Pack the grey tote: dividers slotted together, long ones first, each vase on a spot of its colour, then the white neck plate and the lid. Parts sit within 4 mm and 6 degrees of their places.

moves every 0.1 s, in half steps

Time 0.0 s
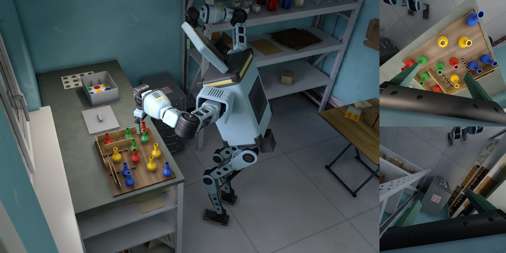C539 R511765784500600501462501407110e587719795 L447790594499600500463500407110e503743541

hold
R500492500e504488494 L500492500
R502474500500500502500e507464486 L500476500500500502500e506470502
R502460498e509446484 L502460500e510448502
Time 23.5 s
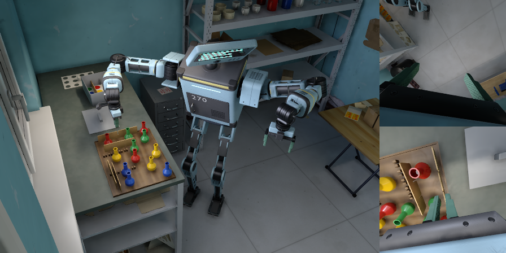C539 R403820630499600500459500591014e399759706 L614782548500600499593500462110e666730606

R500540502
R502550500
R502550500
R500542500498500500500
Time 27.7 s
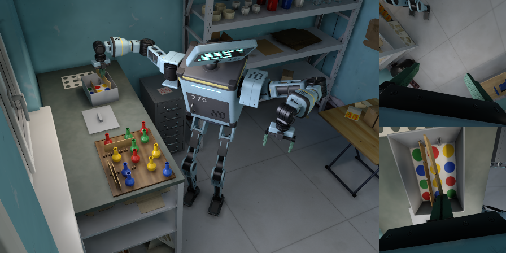C539 R362806743498600505584500554002e437760762 L614782548500600499593500462110e666730606

R479506557502520502500
R488508535502512500500
R495506514
R498502504500502500500
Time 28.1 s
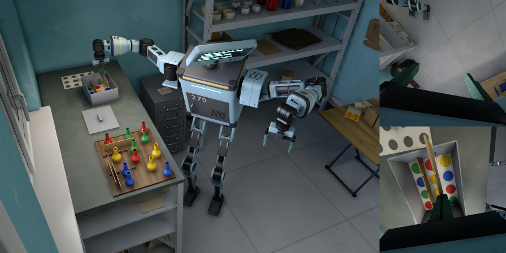C539 R360807750498600506588499548002e436759762 L614782548500600499593500462110e666730606

hold
hold
R500508496
R500514496
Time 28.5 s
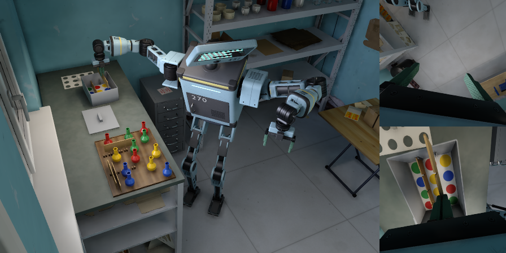C539 R360808749498600505588500547002e436759762 L614782548500600499593500462110e666730606

R500516496
R502516496
R502516496498502500500e498514500
R500518498498502498500
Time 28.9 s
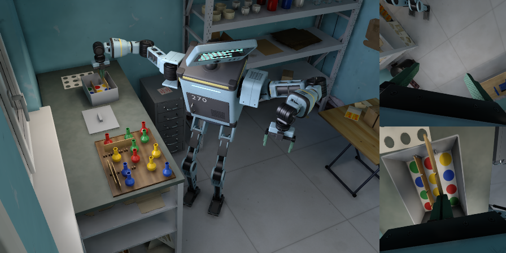C539 R360811749498600505588500547002e436761762 L614782548500600499593500462110e666730606

R500528500496500498500
R500538500496498498500
R500540500496500498500
R498538500
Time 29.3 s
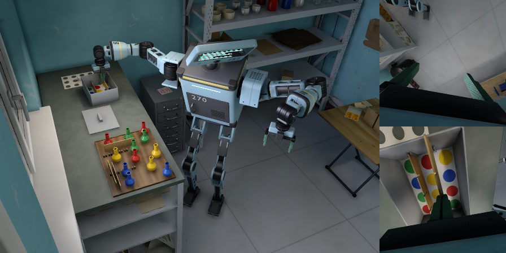C539 R360819749499600502588500547002e436764762 L614782548500600499593500462110e666730606

R500534500498500498500
R500532500
R500536498
R500542498
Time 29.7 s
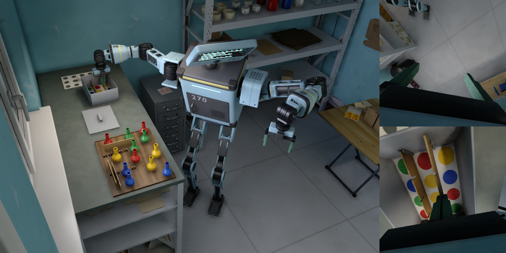C539 R360827749500600502588499547002e435767761 L614782548500600499593500462110e666730606

R500542498
R500536498
R500526498
R500518498e500514498
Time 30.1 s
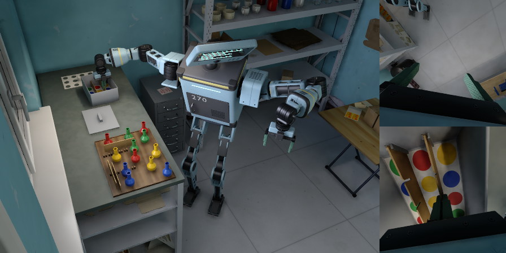C539 R360834749500600501588499547002e435769761 L614782548500600499593500462110e666730606

hold
hold
hold
R500504500500500500512
hold
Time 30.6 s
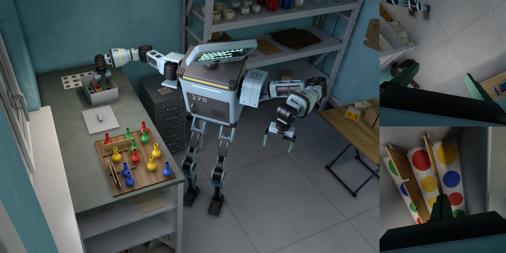C539 R360835749500600502588499547008e435770761 L614782548500600499593500462110e666730606

R500502500
hold
R500492500
R500480500
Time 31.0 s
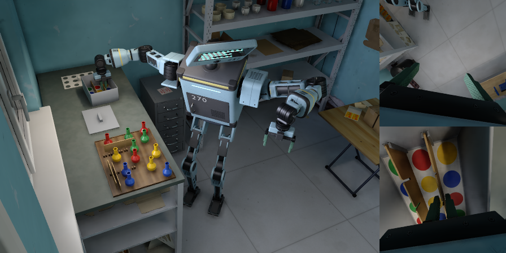C539 R360835749500600502588499547014e435770761 L614782548500600499593500462110e666730606

R502458492500502500500
R507434480500508500500
R518430457500516500500
R529440429500524500500
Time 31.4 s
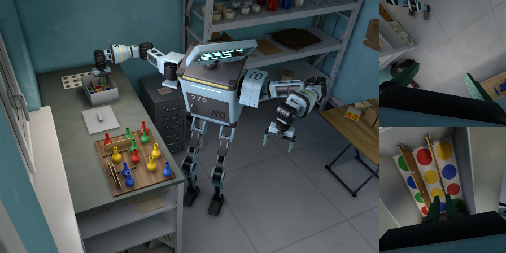C539 R361824746499600502590500543014e436766762 L614782548500600499593500462110e665730606

R534458408500530498500e504498502
R535472400500534498500
R537484396498534498500
R539492394498536498500
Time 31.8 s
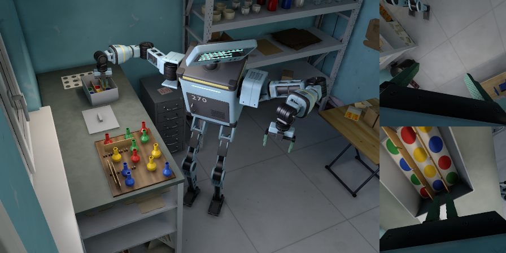C539 R369816723500600501598500519014e436765761 L614782548500600499593500462110e666730606

R539496396500536498500e475504483
R539498394500536500500e469506477
R537500394498536500500e467504476
R539500396498536498500e458500466
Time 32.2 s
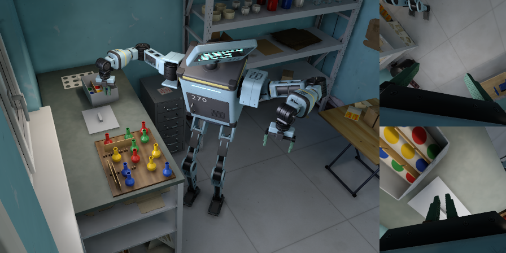C539 R378815700500600501600500492014e429765757 L614782548500600499593500462110e666730606

R539500396500536498500e454500460
R539500394500536500500
R537498394500536500500
R537498394498536500500
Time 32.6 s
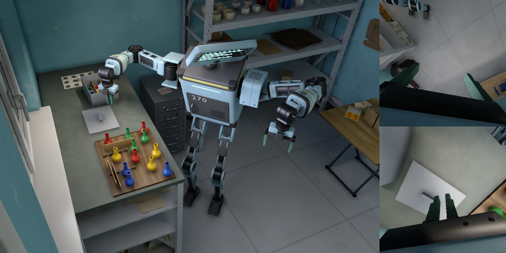C539 R386815677500600501594500466014e418764747 L614782548500600499593500462110e666730606

R539500394498536500500
R539500396500536500500
R537500394500536500500
R537500394498536500500
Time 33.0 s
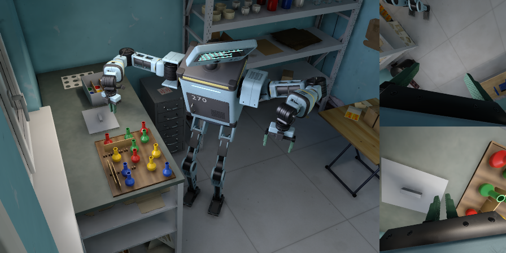C539 R395815654500600500582501442014e407761730 L614782548500600499593500462110e666730606

R539500396498536500500
R539498396500538500500
R539500396500536500500
R539500396498536500500e479486395
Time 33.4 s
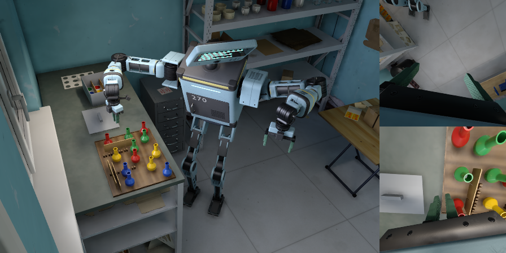C539 R403815631499600500563501422014e399760708 L614782548500600499593500462110e665730606

R535502400498534500500
R532504408498532500500
R527510429500526500500
R518510451500516500500
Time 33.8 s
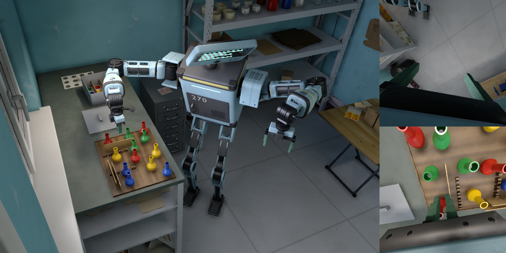C539 R410817612499600500543500410014e397758688 L614782548500600499593500462110e666730606

R509510476498508500500
hold
R500500500
hold
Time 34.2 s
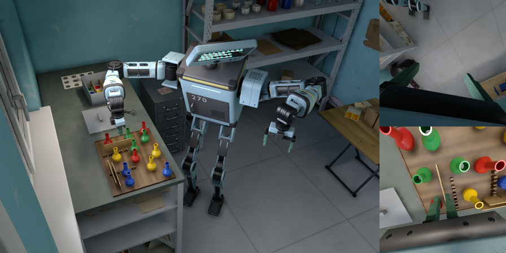C539 R411818609499600500540500408014e398758685 L614782548500600499593500462110e666730606

hold
R500514500
R500528500502498500500
R502544500
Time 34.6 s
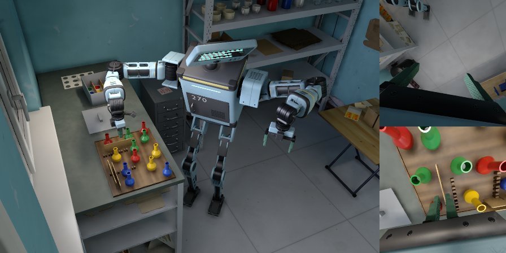C539 R411822609499600500541500409014e398759684 L614782548500600499593500462110e666730606

R502552498
R500552500
R498542500
R498534500
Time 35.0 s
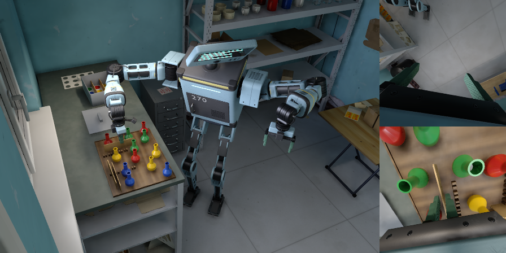C539 R411832609499600500541501409014e398763683 L614782548500600499593500462110e666730606

R500528500
R500516500
R500506500
hold
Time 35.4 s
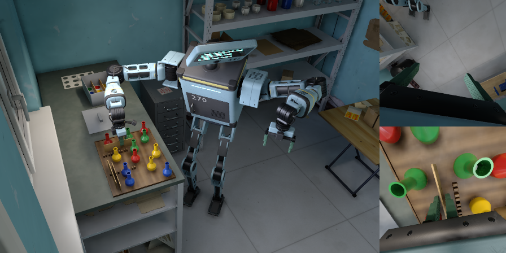C539 R411835609500600500541500409014e398764683 L614782548500600499593500462110e666730606

R500500500500500500486
hold
hold
hold
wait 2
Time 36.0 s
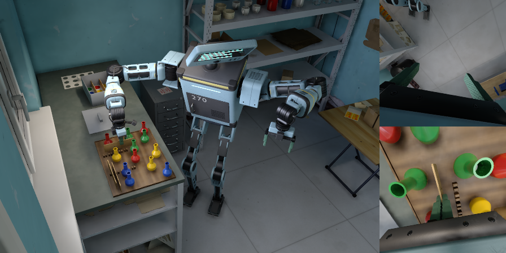C539 R411835609500600500541500409002e398764683 L614782548500600499593500462110e666730606

R500488500e500488500
R500470500
R502444502
R500424506
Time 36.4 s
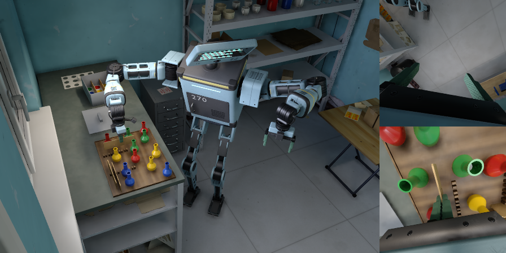C539 R412829609500600500541500409002e398761684 L614782548500600500593500462110e666729606

R495406516
R488404533
R479422557500498498500
R470446580502498498500
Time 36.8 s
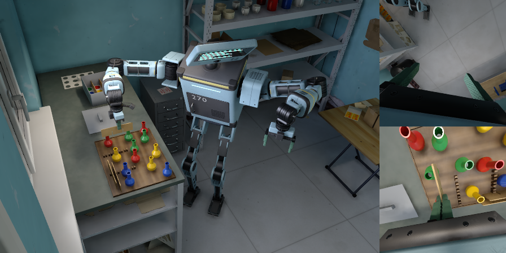C539 R409809616500600500541500409002e397757692 L614782548500600500593500462110e666730606

R464470594
R461488600502498498500
R461498602
R461502602
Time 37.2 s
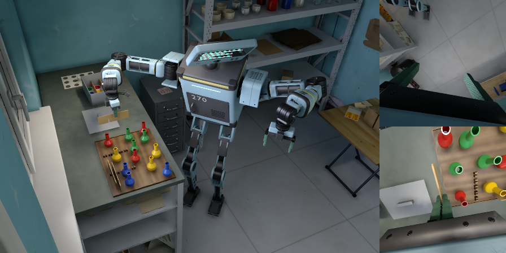C539 R401805637501600501542500409002e400759713 L614782548500600499593500462110e666730606

R461502602502498500500
R461500600e534520586
R461500600502498498500e538524578
R461500602e541524572
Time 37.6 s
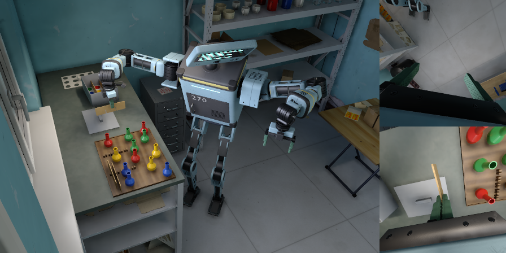C539 R392805659502600501544501410002e408763732 L614782548500600500593500462110e666730606

R461500602
R461502600502498500500
R461502600e545484556
R461500600502498498500e544472552
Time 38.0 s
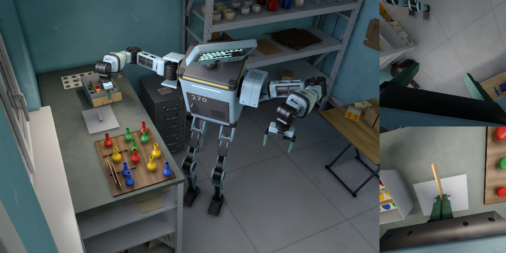C539 R383806681502600502545501411002e418764747 L614782548500600499593500463110e666730606

R461500602e544470546
R461500600e542474540
R461498600
R459500600500498500500
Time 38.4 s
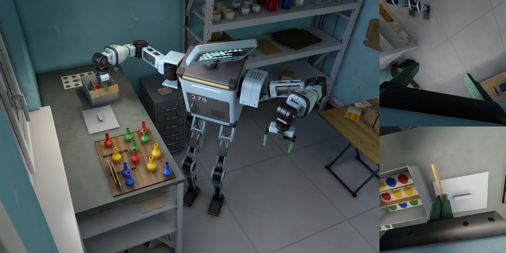C539 R375805703503600503545501411002e427759756 L614782548500600499593500462110e666729606

R461502600
R461502600502498500500
R464502594e512502509
R468504582502498500500
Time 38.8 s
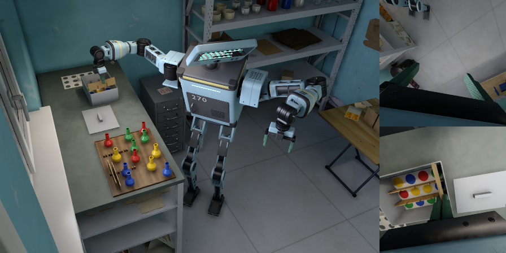C539 R366805725504600503547501412002e432758759 L614782548500600499593500462110e666730606

R477506557
R486506535
R495504516
hold
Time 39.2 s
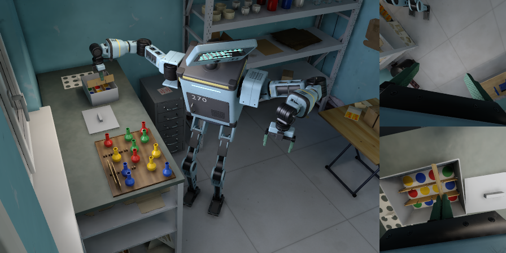C539 R363807734504600504547502412002e432758759 L614782548500600499593500462110e666730606

hold
hold
R498508496
R498518496
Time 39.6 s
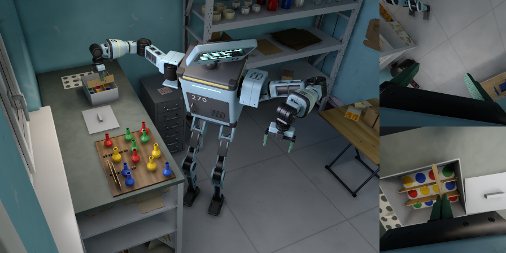C539 R363807733504600504547502412002e432758759 L614782548500600499593500462110e666730606

R498520496
R498516498
R498514498
R498518498498500502500
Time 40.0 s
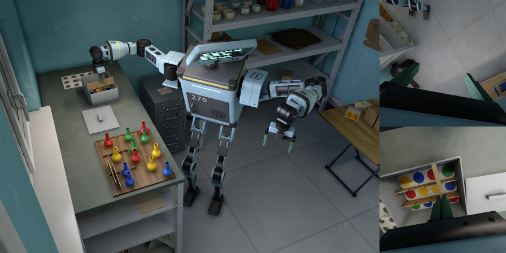C539 R362812733504600504547502412002e432759759 L614782548500600499593500462110e666730606

R500528500498500504500
R500538502496500506500
R500540500496500506500
R500538500e510518506
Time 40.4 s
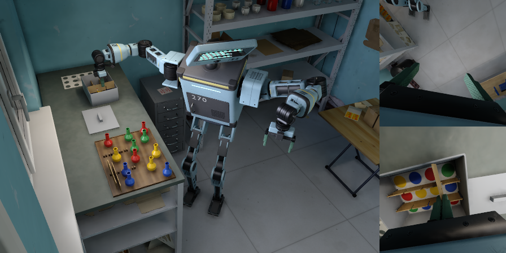C539 R362819733500600502547502412002e434761761 L614782548500600499593500462110e666730606

R500534500e504516502
R500534500e502512500
R500540500e498510498
R500548500e500516498
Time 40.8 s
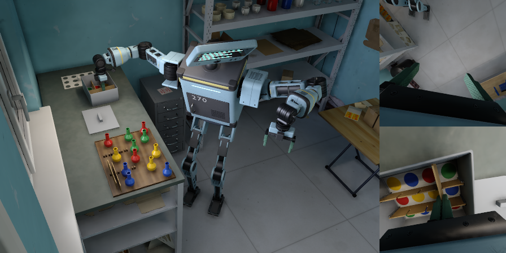C539 R363826733500600502547502412002e434764760 L614782548500600500593500462110e665730606

R500546500
R500540500
R498534500
R498522500
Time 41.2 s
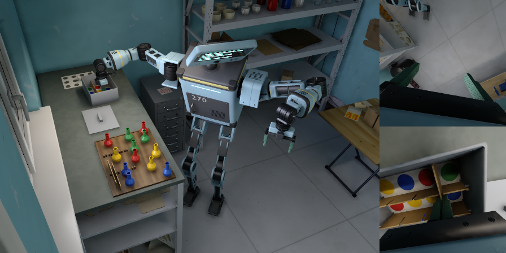C539 R363835733500600502547501412002e433767760 L614782548500600499593500462110e666730606

R498512500
R500506500500500502500
hold
hold
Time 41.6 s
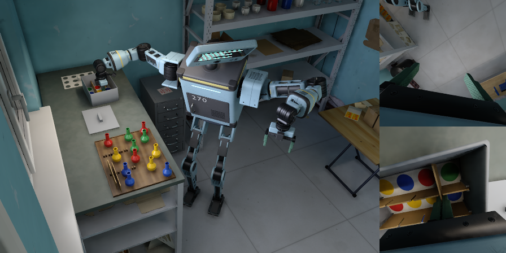C539 R363835733500600502547502412002e433767759 L614782548500600499593500462110e666730606

R500504500498500502512
hold
hold
hold
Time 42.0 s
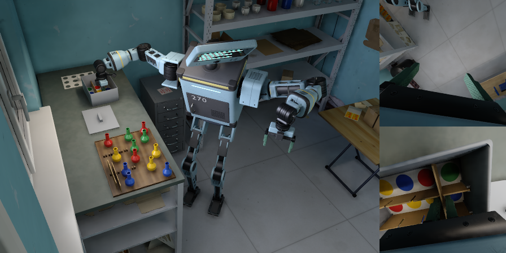C539 R363836733500600502547502412014e433767760 L614782548500600499593500462110e666730606

R500498500
R500488500
R500472500
R500446500
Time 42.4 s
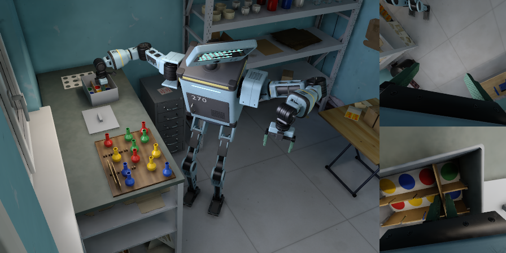C539 R363833733499600502547502412014e434766760 L614782548500600499593500462110e666730606

R500426498
R505422478500494500500e498482500
R512434453500488500500e494488496
R517460425500480500500e486492491
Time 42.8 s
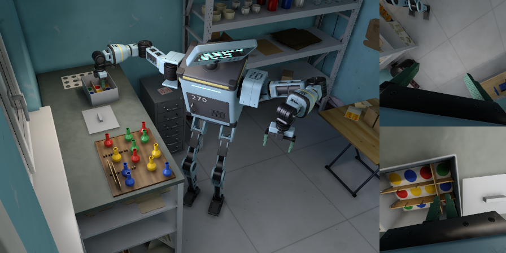C539 R364816726499600502552502415014e434762760 L614782548500600499593500462110e666730606

R522486405500476498500e473496481
R523498397500474498500e467500476
R523500397500472500500e467500474
R523500395500472500500e462500468
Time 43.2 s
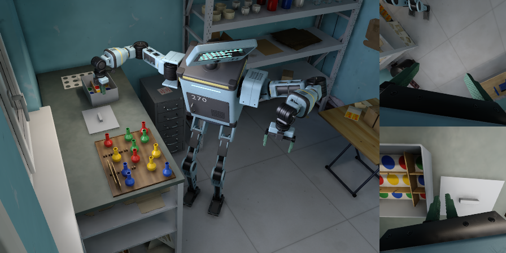C539 R369815704499600502569502427014e428761756 L614782548500600499593500462110e665730606

R523500395500472500500e458500462
R523500395500472500500e458500460
R523498397500472500500e456498454
R523500397500472500500e453498446
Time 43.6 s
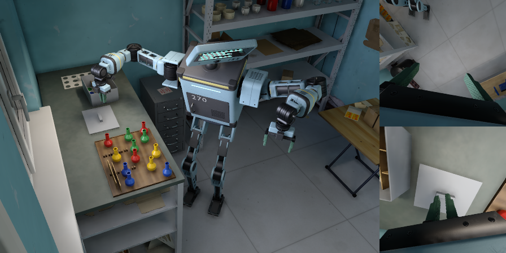C539 R374815681499600502582502443014e418761746 L614782548500600499593500462110e666730606

R523500397498472500500e453498438
R523500397498474500500e455500436
R523500395500474500500
R523498395500472500500
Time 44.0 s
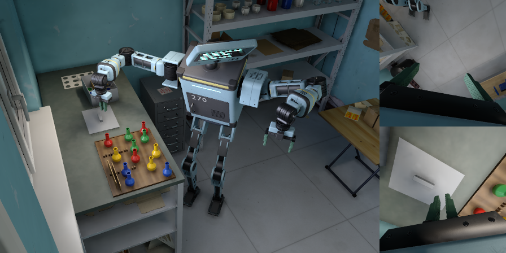C539 R379815661498600501591502459014e408761732 L614782548500600499593500462110e666730606

R523500397500472498500
R523498397498472500500
R525500395498472500497
R523500395500474500500
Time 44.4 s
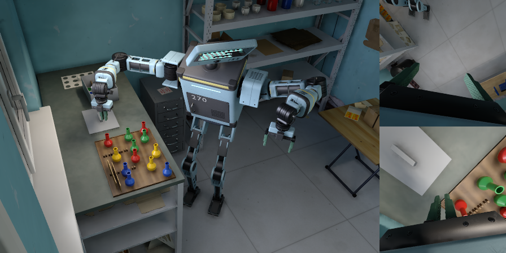C539 R385815635499600501598501482011e400760714 L614782548500600499593500462110e666730606

R523500395500474500500
R523500397500472500500
R523498397498472500500e493494400
R525498397498472500500
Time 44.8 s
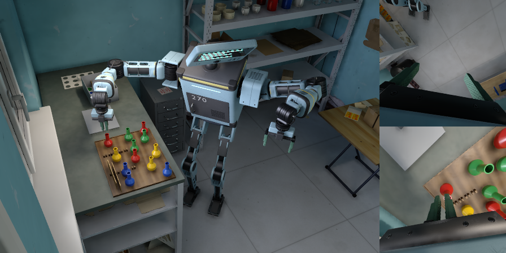C539 R389816616499600501600501500011e397760692 L614782548500600499593500462110e666730606

R525498397498472500500
R523500395500472500500
R523500395500474500500
R525500397498474500500
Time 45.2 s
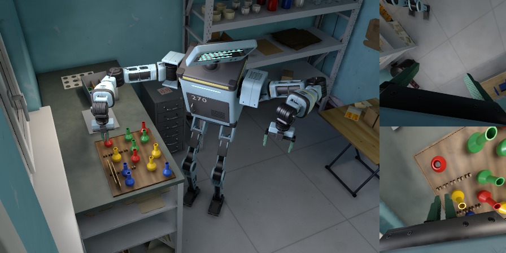C539 R394815593499600501598500520011e400760669 L614782548500600499593500462110e665730606

R523500399498472502500e535494402
R522502405498474502500
R520504417498478500500
R513512445500486500500
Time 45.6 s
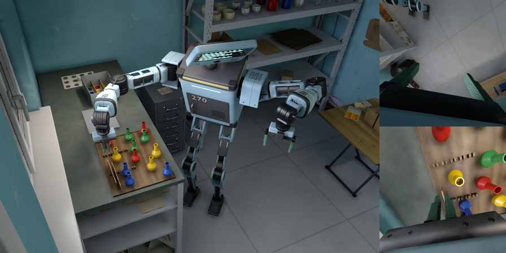C539 R399816571500600500592500540011e409760649 L614782548500600499593500462110e665730606

R505516470500494500500
hold
R500502498
hold
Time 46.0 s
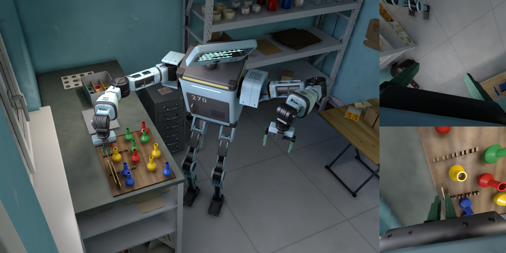C539 R400818568499600500591500541011e412761645 L614782548500600499593500462110e666730606

hold
R500512498500498502500
R500528498
R500546498
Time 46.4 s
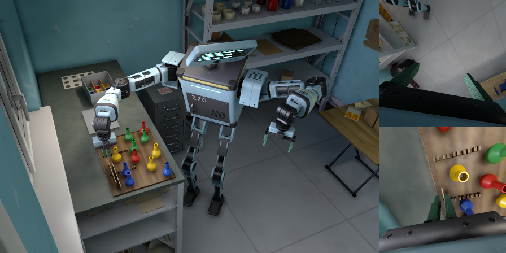C539 R400822568499600500591501542011e412762644 L614782548500600499593500462110e666730606

R498554498
R498552498
R500544500
R502534500
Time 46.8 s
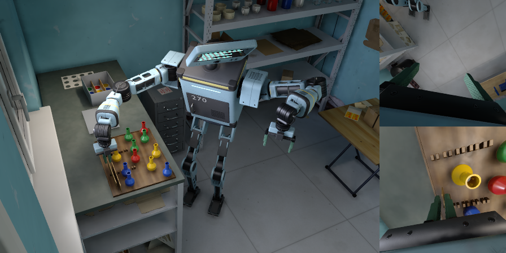C539 R399833568499600500591501542011e413768643 L614782548500600499593500462110e666730606

R500526500
R500516500
R500508500
hold
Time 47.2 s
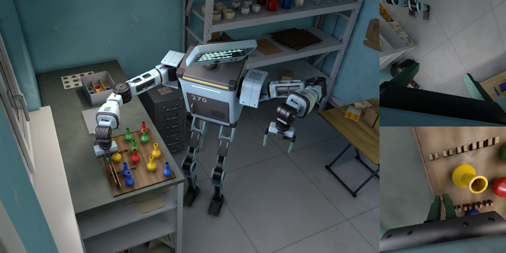C539 R400836568499600500591501542011e413770643 L614782548500600499593500462110e666730606

R500500500500500500489
hold
hold
hold
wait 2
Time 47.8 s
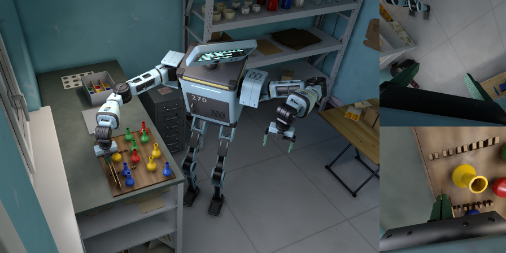C539 R400836568499600500591501542002e413770643 L614782548500600499593500462110e666730606

R500486500e500486500
R500468500
R498440506
R497422518500504500500
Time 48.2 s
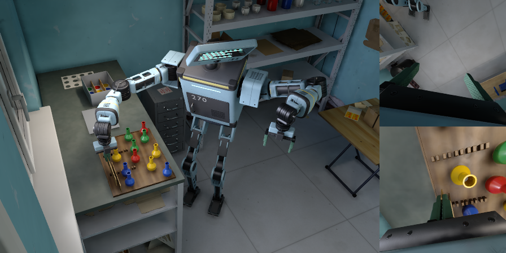C539 R399826569498600500591501542002e412766644 L614782548500600500593500462110e666730606

R494410536500508500500
R489414559500512498500
R486428579500516498500e460466576
R482446593502520500500e462472588
